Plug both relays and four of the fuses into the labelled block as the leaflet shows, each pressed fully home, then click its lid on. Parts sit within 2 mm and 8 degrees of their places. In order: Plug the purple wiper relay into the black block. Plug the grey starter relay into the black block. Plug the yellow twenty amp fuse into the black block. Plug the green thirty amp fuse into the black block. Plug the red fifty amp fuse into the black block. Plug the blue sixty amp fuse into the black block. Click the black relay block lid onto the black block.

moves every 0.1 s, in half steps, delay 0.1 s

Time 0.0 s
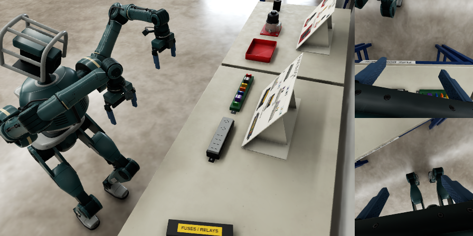C543 R433693467500600501440501420110e370655428 L471688550499600500560501580110e417646601

hold
B503502501
B510507505
B520513510
B530520516
B539526520
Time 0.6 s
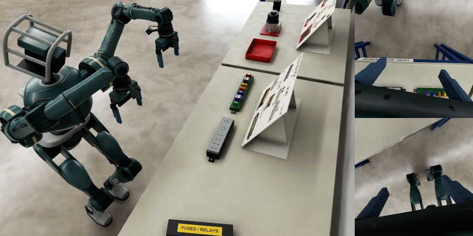C543 R440693469501600501442501419110e376655428 L477688552500600500559500581110e421646602

B545531523
B549533525
B551535526
B552536527
B550535526
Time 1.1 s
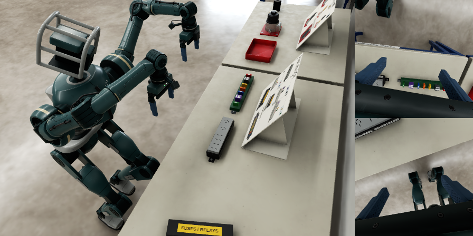C543 R475693477500600501450501414110e413655431 L504688564500600500551500586110e442646608

B546532524
B541528522
B534523518
B526517513
B516510508
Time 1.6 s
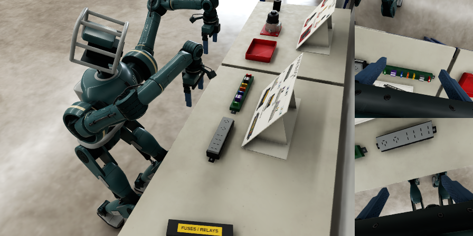C543 R506693488500600501457501410110e450655437 L527688577499600500544501590110e463646616

B507504504
hold
hold
hold
hold
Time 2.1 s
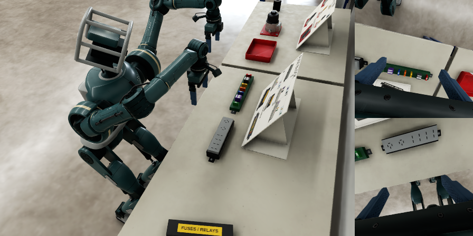C543 R509693490500600501458501409110e456655439 L529688579500600500543501590110e466646617

R483500480 L490524506500506500460
R465500459 L478552515500512500460
R448500439 L469576521500524500460
R438500428 L463590525500534500460e482568555
R434500420 L461598525500544500460e477574553
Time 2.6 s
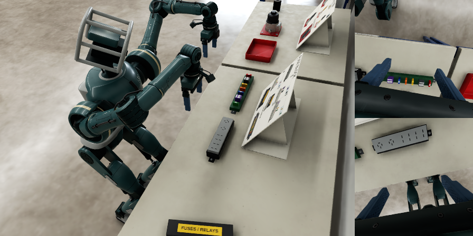C543 R501693480501600501458501409110e451654429 L524700582500600500554500584087e465653624

R432500420 L463598521500548500468e477568543
R432500422 L478598505502550500500e495552526
R436500424 L496592486502550502500
R450500439 L513560474502540502500
R463500455e457506467 L525528467500530500500
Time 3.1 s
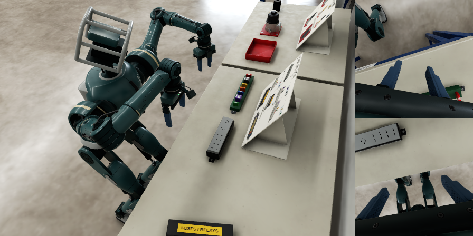C543 R483693459501600501458502409110e434657407 L519726583499600500586501552051e462670634

R469500465 L531510465500524500500
R471500465 L531506463500522500500e560536486
R469500463 L533504463500522500500e545492477
R465500461 L535502459500524500500e537446463
R465500459 L537500455500528500500e533422451
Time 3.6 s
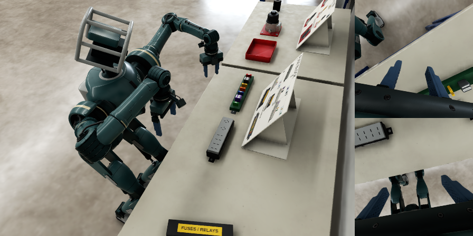C543 R474693449501600501458501409110e424659399 L527728574499600500595501531051e477677631

R465500457 L541498453500530498500e535430447
R457500449e439508476 L552496440498536498500e550452437
R450500441e425510476 L566498426498544500500e564462424
R454500445 L572498418500550500500
R465500457 L574498416500552498500
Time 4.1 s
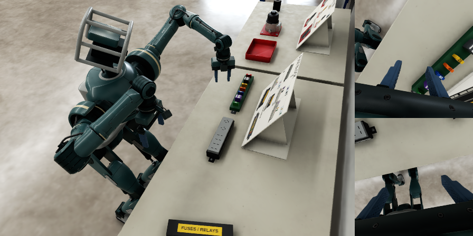C543 R462693436501600501458501409110e408663392 L541728557499600501600501497051e490661614

R479500475 L568506420498548498500
L560516430498542498500
L543528453498532498500
L521538477500520498500
L508530496500508498500
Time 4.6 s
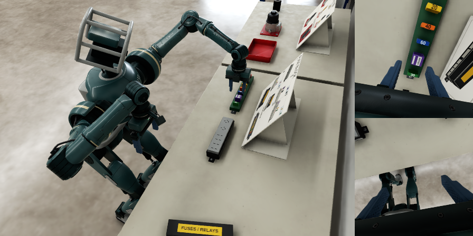C543 R459693431500600501458501409110e402666390 L556733540499600500592501460051e504660593

L502512500
hold
L500498500500500500500
hold
L500502500
L502520502
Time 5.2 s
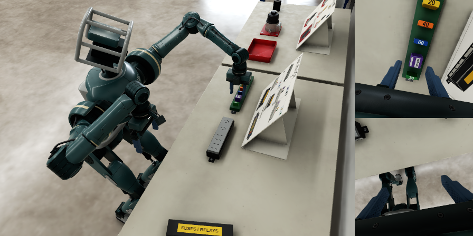C543 R459693431500600501458501409110e402666390 L556735540500600500591500458051e506661592

L506540506
L508544506
L506534504
L502518502
hold
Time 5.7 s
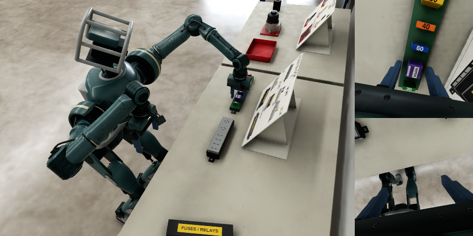C543 R459693431500600501458501409110e402666390 L557744541500600500591500458051e508664591

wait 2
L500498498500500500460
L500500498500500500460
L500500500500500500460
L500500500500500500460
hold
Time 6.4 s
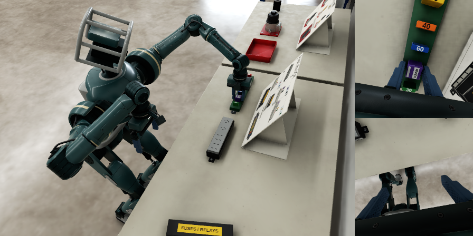C543 R459693431500600501458501409110e402666390 L557744540500600500591500458031e508664591

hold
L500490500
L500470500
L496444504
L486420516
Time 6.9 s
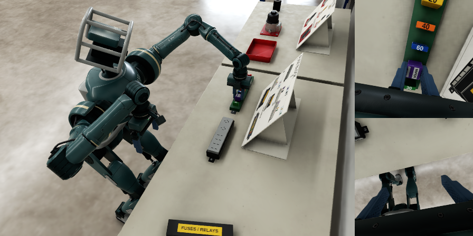C543 R459693431500600501458501409110e402666390 L557741540500600500591500458027e507663591

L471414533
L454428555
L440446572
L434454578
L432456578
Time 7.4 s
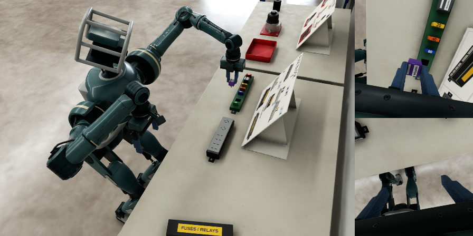C543 R459693431500600501458501409110e402666390 L548722552501600500591499458027e496659606

L432456578
L432456578
L432456580
L440462570
L457480545
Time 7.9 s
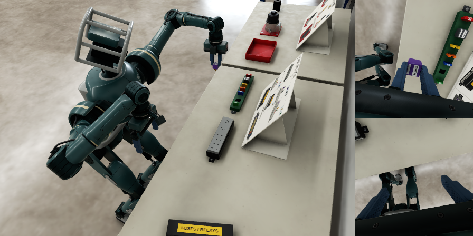C543 R459693431500600501458501409110e402666390 L530710573501600499591499458027e481672627

L471492529
L477496521
L479496519e490522510
L477496519e478508513
L477496519e472498513
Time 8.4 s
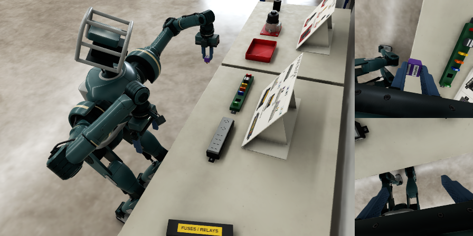C543 R459693431500600501458501409110e402666390 L522706581500600500591500458027e478684632

L476506515e466492513
L472530503e454482515
L470552491e444468514
L468564485e448468509
L469574477
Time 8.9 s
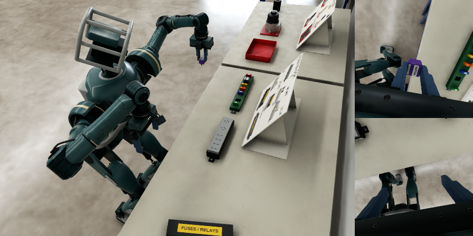C543 R459693431500600501458501409110e402666390 L515712583500600500591500457027e467681636

L473574473
L477562477
L484544484
L492522492
hold
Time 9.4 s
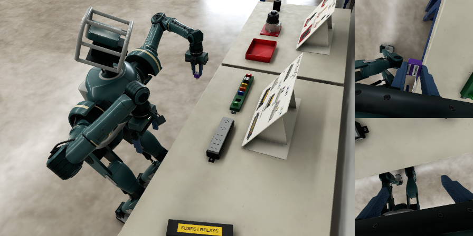C543 R459693431500600501458501409110e402666390 L508729577500600500591500458027e462678637

hold
L509498478
L519498453
L522502443
L520502445
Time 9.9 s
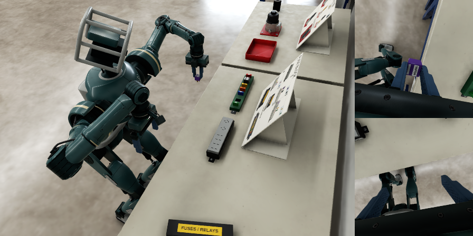C543 R459693431500600501458501409110e402666390 L510730571500600500590500457027e476690634

L521502447498498500500e596616443
L522500443e580574442
L524500435e574530436
L528500427e568506438
L532500419e566498432
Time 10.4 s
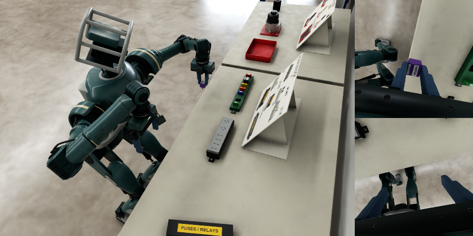C543 R459693431500600501458501409110e402666390 L515730557500600500591500458027e495708621

L533500411e566496420
L535500407e560488418
L535500405e550472427
L535500405e542460429
Re500498500 L535500405e536454427
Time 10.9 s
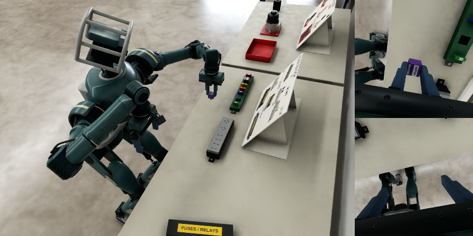C543 R459693431500600501458501409110e402666390 L524730532500600500591500458027e511704600

Re500500502 L537500405e530450425
L537500407e524448423
L533498411e518460423
L532500417
L524508435
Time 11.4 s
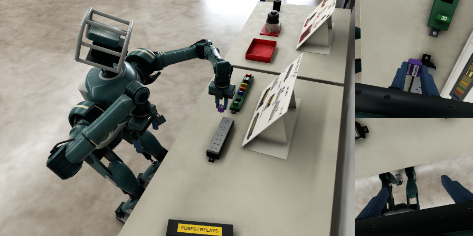C543 R459693431500600501458501409110e402666390 L533730507500600501591500458027e519692579

L517514456
L509512478
hold
hold
L500500500
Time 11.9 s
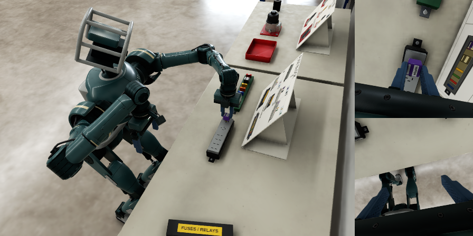C543 R459693431500600501458501409110e402666390 L537732497500600500591500458027e520692569

hold
L500498498
L498494496500502500500
L498498496
L500506498
L500512500
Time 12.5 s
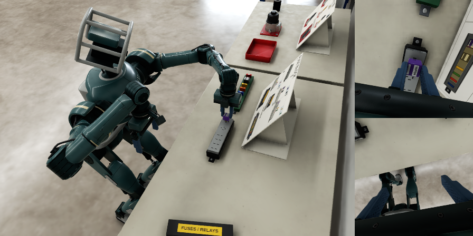C543 R459693431500600501458501409110e402666390 L537731496500600500590500457027e520692568

L500514500
L500510500
hold
hold
L500512500
L500520500
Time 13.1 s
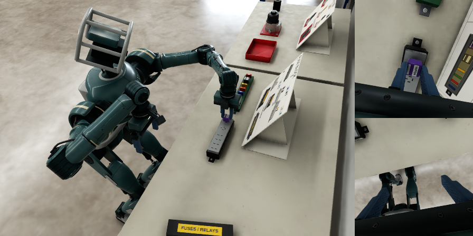C543 R459693431500600501458501409110e402666390 L537733496501600500590499457027e520693568

L500524500
L500524500
L500524498
hold
L500508500
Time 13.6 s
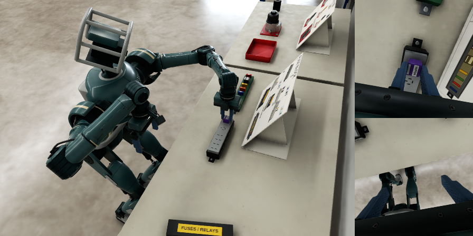C543 R458693431500600501458501409110e402666390 L537735496501600500590499457027e521694569

L500500500
L500498500
hold
hold
L500498500500500502510
L500498500500500502507
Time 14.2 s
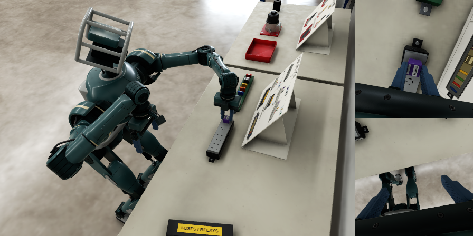C543 R459693431500600501458501409110e402666390 L537735496500600500590500457027e521694569

hold
hold
L500496500500500500516
L504480510
L511464526
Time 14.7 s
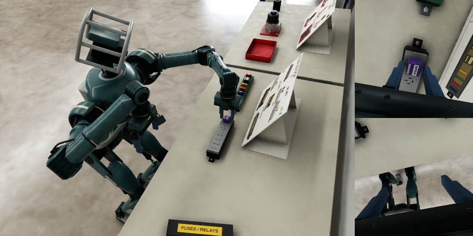C543 R459693431500600501458501409110e402666390 L538733497500600500590500457048e521693569

L524470555
L536486583e490492566
L545496599
L545498599
L543500597
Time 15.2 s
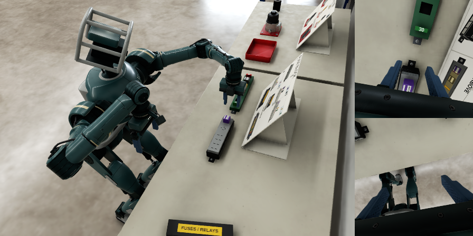C543 R459693431500600501458501409110e402666390 L546729516500600500590500457050e519692581

L543502599
L545502599
L543500597e477500551
L543500599500498500500e477496547
L543500599e479498541
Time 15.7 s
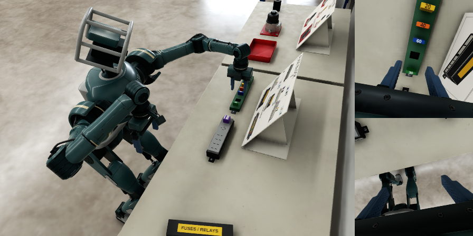C543 R459693431500600501458501409110e402666390 L558729542499600500590500457050e513693597

L545502599e479500535
L545502599
L543504599
L541512591
L530540567
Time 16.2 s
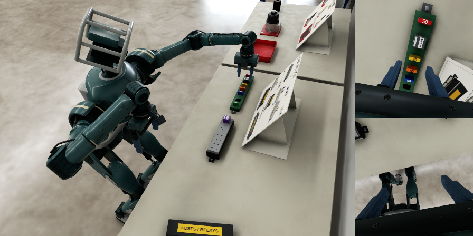C543 R459693431500600501458501409110e402666390 L570730568499600499591500458050e508693606

L519566543
L509568522
L504552508
L500526500
hold
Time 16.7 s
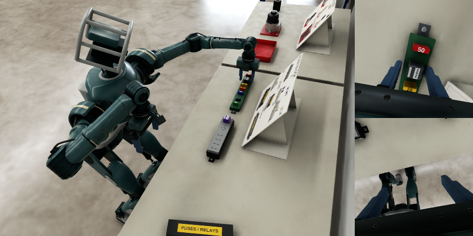C543 R459693431500600501458501409110e402666390 L574744577499600499591500458050e507698609

L500500498
hold
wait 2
L502500500500500500492
L506500498500500500460
L504500498500500500460
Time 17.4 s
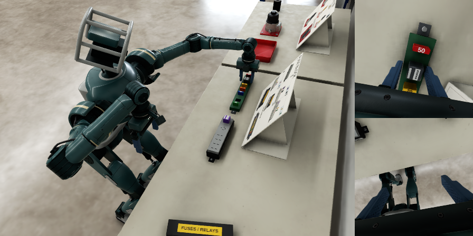C543 R459693431500600501458501409110e402666390 L574744577500600500591500458042e507698609

L502500498500500500462
L500500500
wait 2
L500496500
L500478500
L500454498
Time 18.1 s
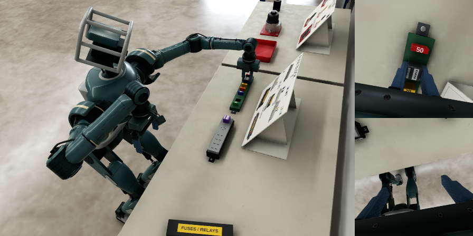C543 R459693431500600501458501409110e402666390 L575744576499600500591500458027e507698608

L496428492e508470490
L491414482
L479424457
L468450429
L461476411
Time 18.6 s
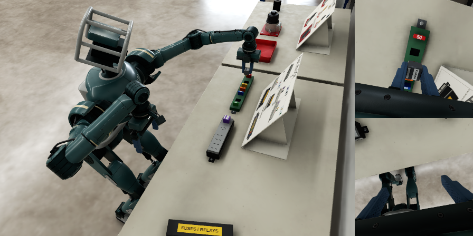C543 R459693431500600501458501409110e402666390 L572726572500600499591500458027e508692606

L459492407
L457500405e513496476
L457502405e515494472
L457500403500500500500e517496466
L457500403e519496459
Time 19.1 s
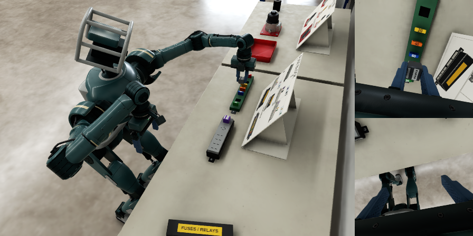C543 R459693431500600501458501409110e402666390 L561723547500600500591500458027e512691599

L457500405
L457500405
L457500403e518484441
L457498405e514476442
L457498405e512482440
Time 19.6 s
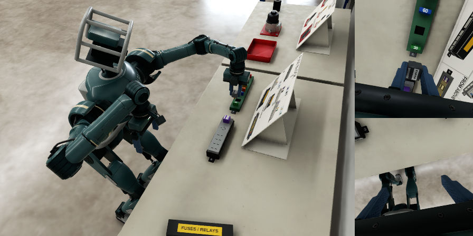C543 R459693431500600501458501409110e402666390 L549724521500600501591500458027e517689586

L457500405e512488432
L457500405
L457502407
L462514415
L468528429
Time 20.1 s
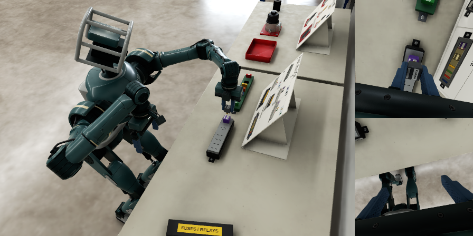C543 R459693431500600501458501409110e402666390 L537723496500600501591501458027e520686567

L481538457
L492540484
L498526498
L502508500
hold
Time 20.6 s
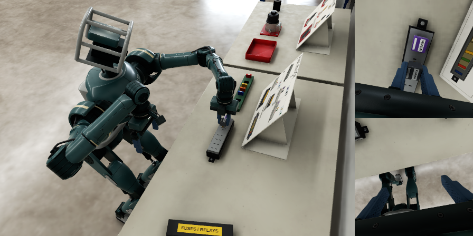C543 R459693431500600501458501409110e402666390 L532732486500600500591500458027e520690559

L500500500
L500502500
L498508500
L498516500500502500500e500500504
L500520502
